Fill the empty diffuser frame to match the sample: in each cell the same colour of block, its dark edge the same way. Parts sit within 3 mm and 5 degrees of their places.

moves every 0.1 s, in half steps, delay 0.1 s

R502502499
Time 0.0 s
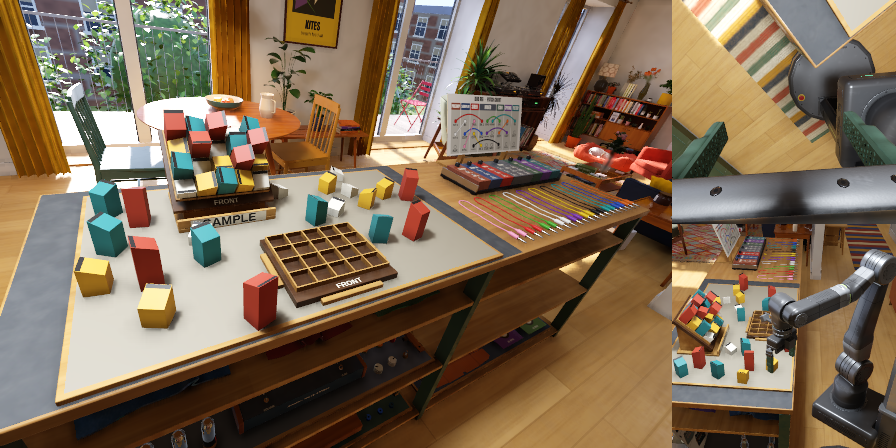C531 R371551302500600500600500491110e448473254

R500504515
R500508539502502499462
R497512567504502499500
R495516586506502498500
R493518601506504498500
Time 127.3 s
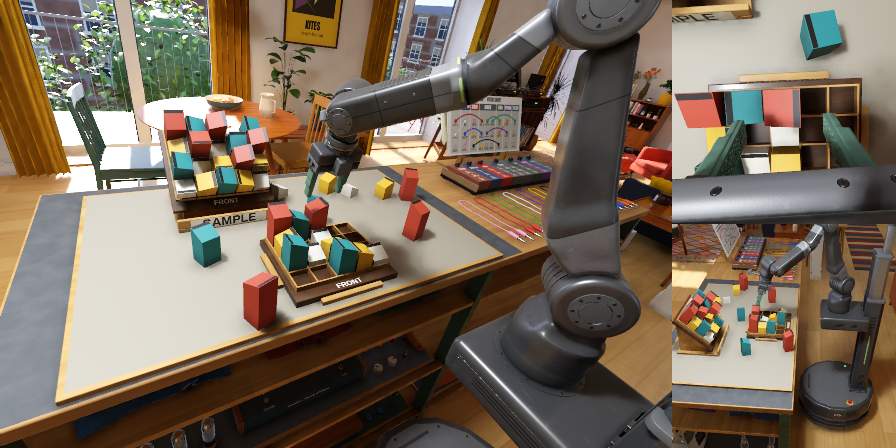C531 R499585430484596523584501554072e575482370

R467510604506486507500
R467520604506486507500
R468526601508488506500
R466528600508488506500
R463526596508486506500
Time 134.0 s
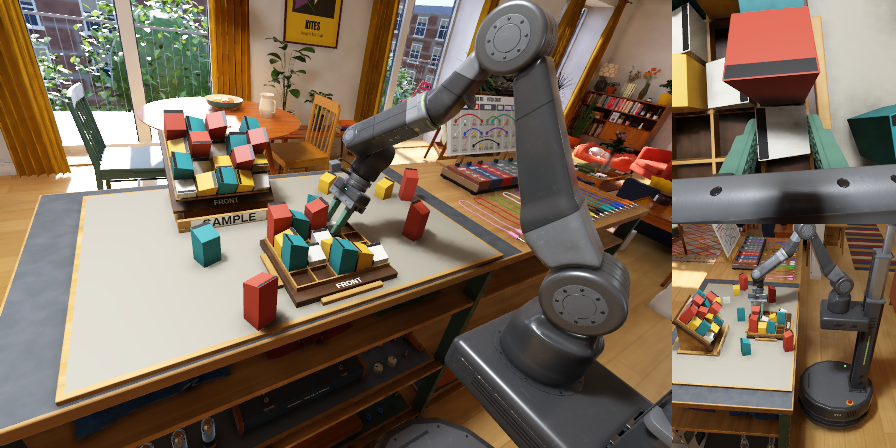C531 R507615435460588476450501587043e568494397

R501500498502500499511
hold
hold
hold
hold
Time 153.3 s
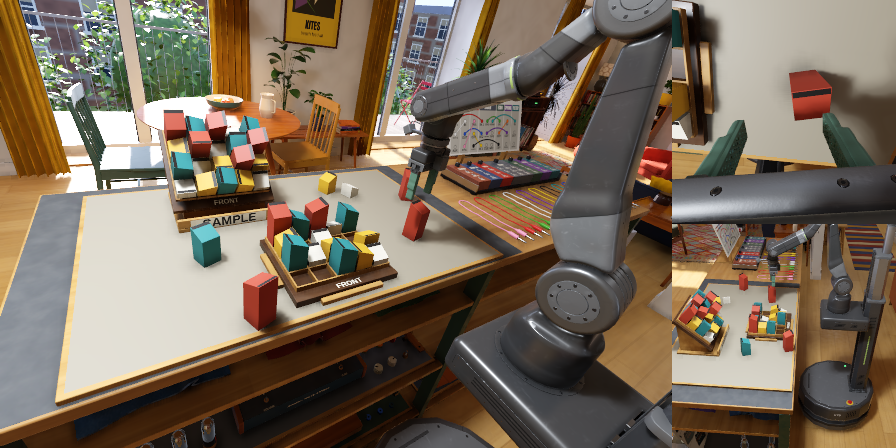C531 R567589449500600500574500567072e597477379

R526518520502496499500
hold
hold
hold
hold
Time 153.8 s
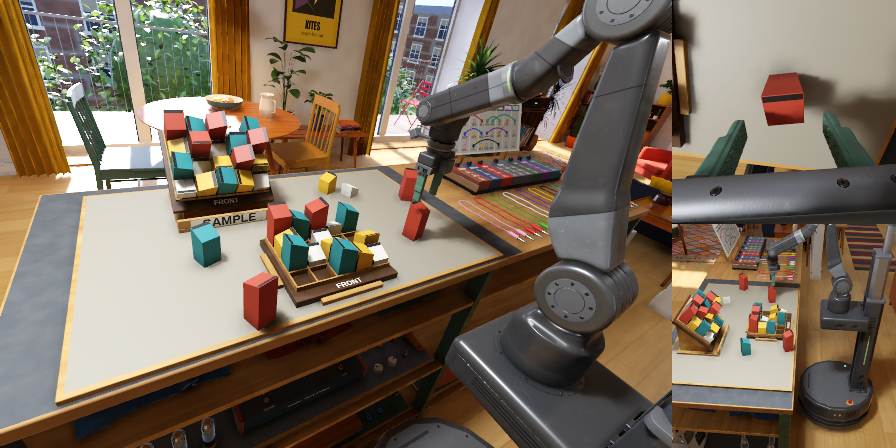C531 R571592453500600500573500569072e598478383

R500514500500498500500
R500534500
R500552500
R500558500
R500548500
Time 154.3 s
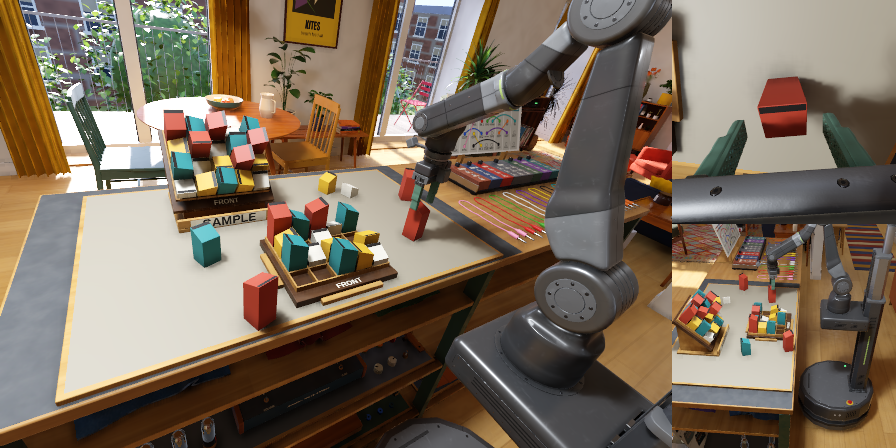C531 R571600453500600500572500569072e595480387

R501530498500500500461
R501514498
hold
hold
hold
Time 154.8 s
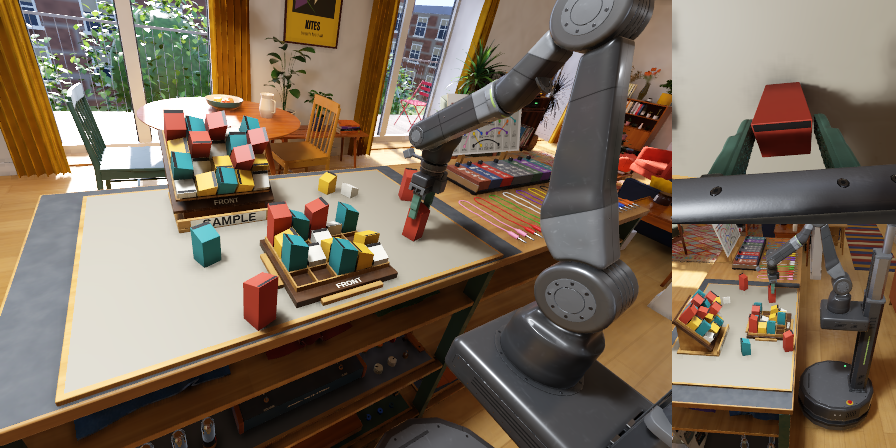C531 R571606453500600500572500569046e592482391

R501498498
R501496498
R501486498
R497472497500502500500
R484450486500516500500
R468434473500534500500
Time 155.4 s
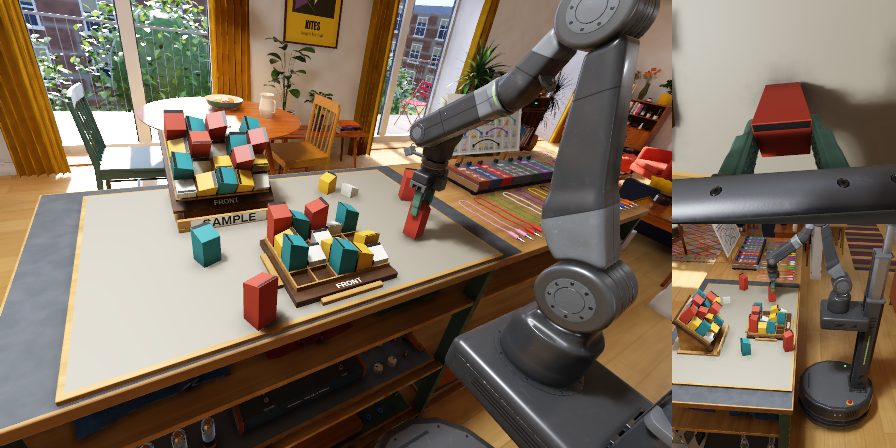C531 R571603453500600500572500569044e593481389

R450430459501552502500
R439438450501564502500
R434442445500570500500
R432446445498570501500
R432448445498572501500
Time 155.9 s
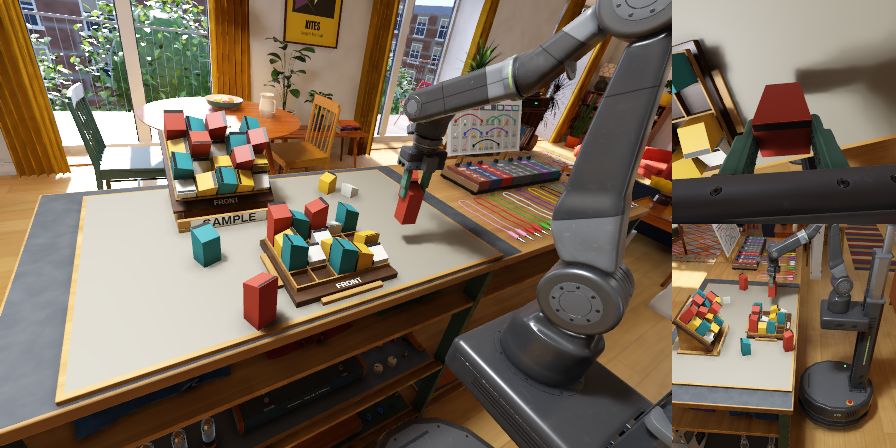C531 R557587442500600500596500527044e596477376

R432450445501572502500
R432464445501570502500
R433480447499570502500
R433492447498572501500
R433500447500572500500
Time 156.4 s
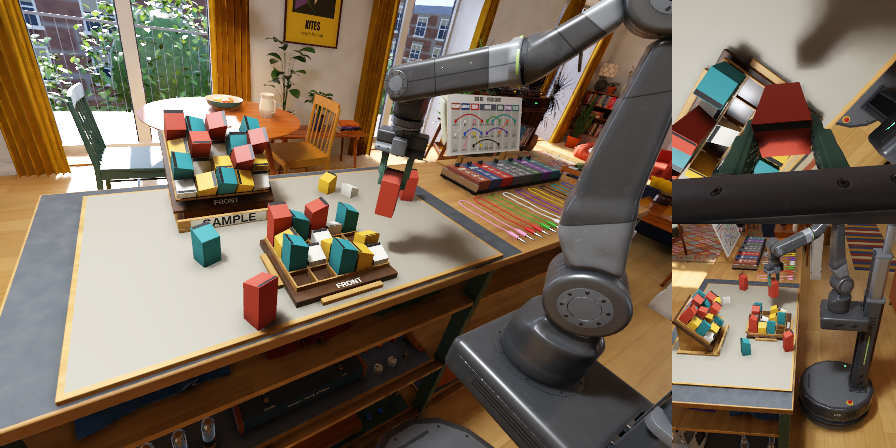C531 R538576428500600500592500461044e596476368

R435506449501568502500
R443512455499560502500
R456516466499546502500
R471520477500534500500
R488514487500518500500
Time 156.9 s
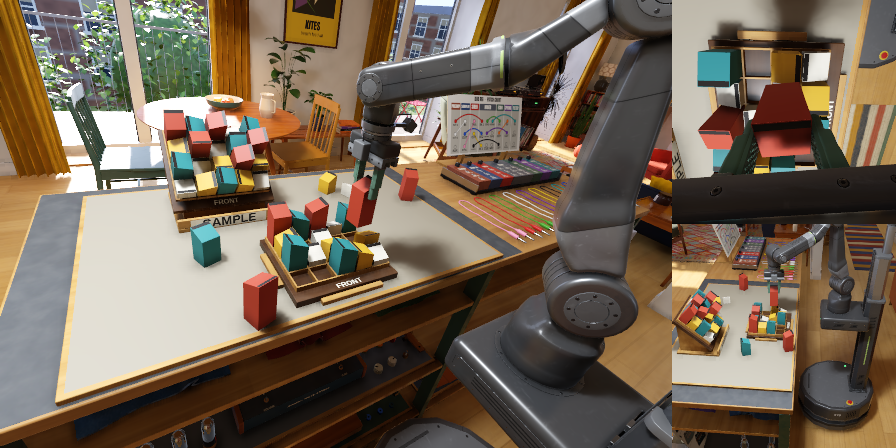C531 R522578416500600500556500417044e589477367

hold
R502498499
hold
R502502499
R502514499
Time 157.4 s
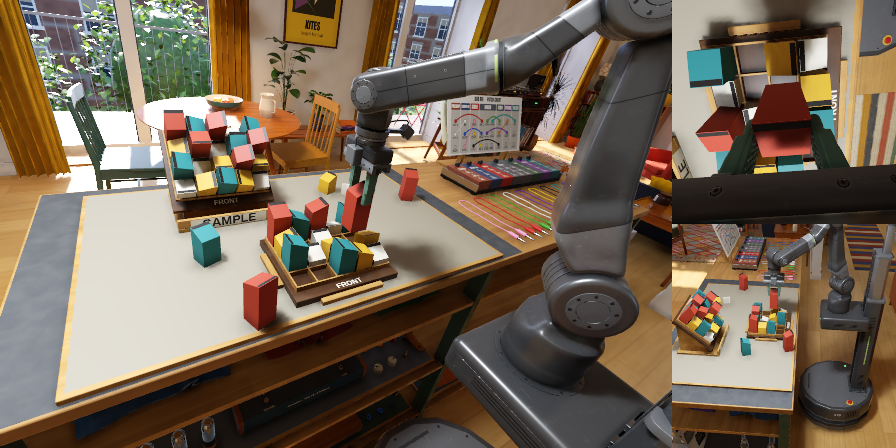C531 R520580414500600500549500413044e587478367

R500532500
R500554500
R502568499
R502558499
R502540499
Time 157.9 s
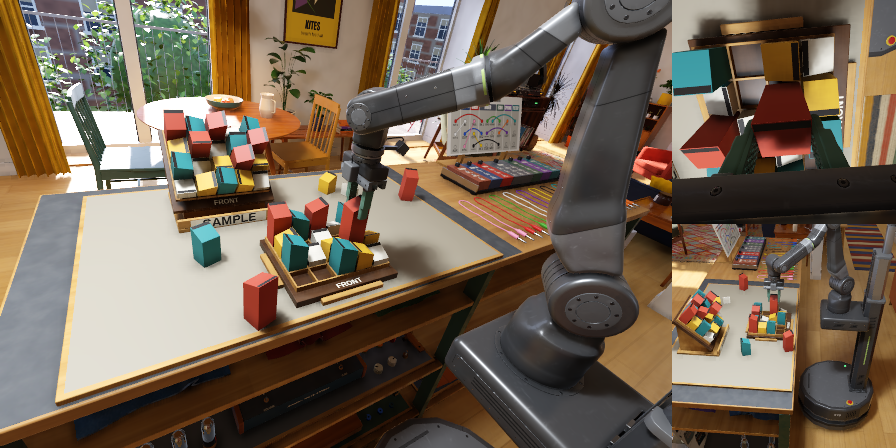C531 R520591414500600500550500413044e581480369

R502526499
R504520499
R504520499
R502520499
R502512499
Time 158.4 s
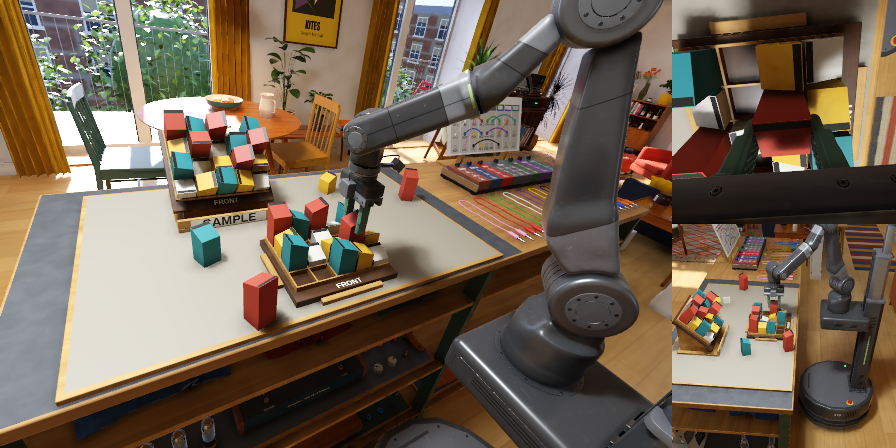C531 R520600414500600500550500413044e577482371

R502502499
hold
hold
R502500499500500500510
hold
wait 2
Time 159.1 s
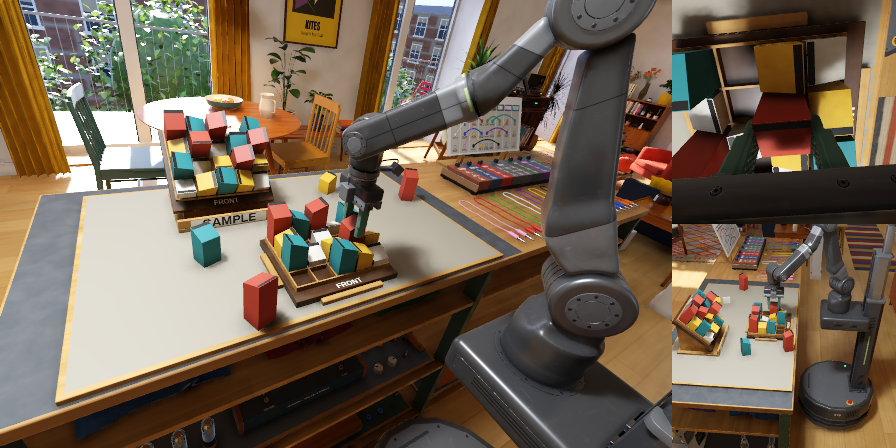C531 R520602414500600500550500413045e576482372

hold
hold
R502490499
R502474499
R502458499500500500518
R502444499
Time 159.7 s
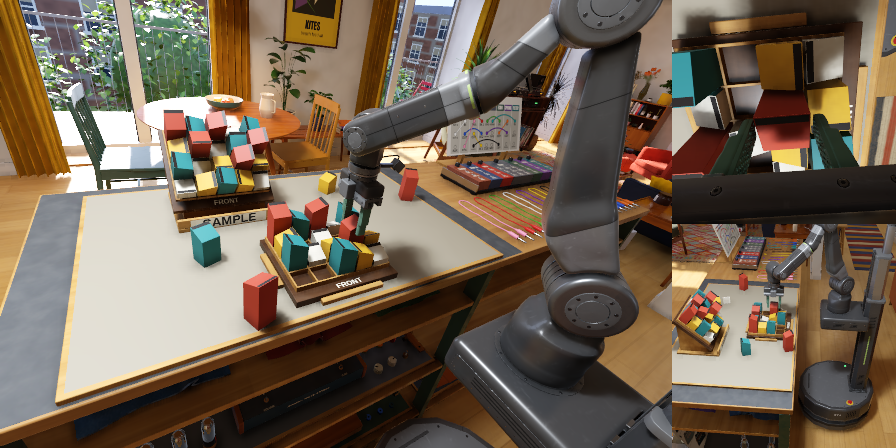C531 R520598414500600500550500413054e577482371

R504440514
R504444538500498500500
R505460567500494500500
R507478591500490500500
R508496603500490500500
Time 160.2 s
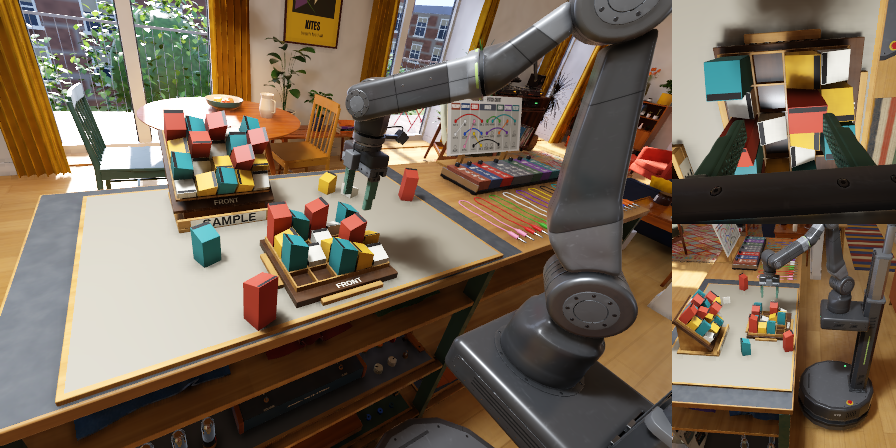C531 R520585424500600500552500415072e582480372

R507508606500490500500
R507516606502490499500
R506520604502490499500
R508520601502488499500
R508520603500488500500
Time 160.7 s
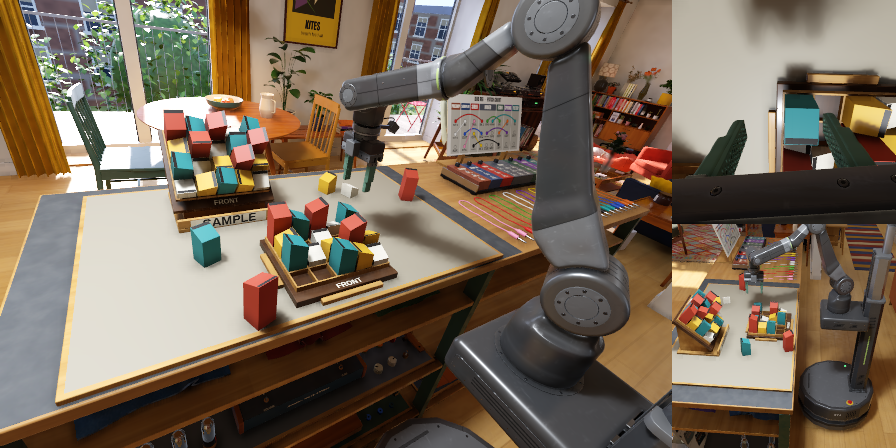C531 R522589453500600500560500420072e575487387

R508520603501490502500
R506522602502490501500
R506520602502490499500
R506520602502490499500
R508522603502490499500
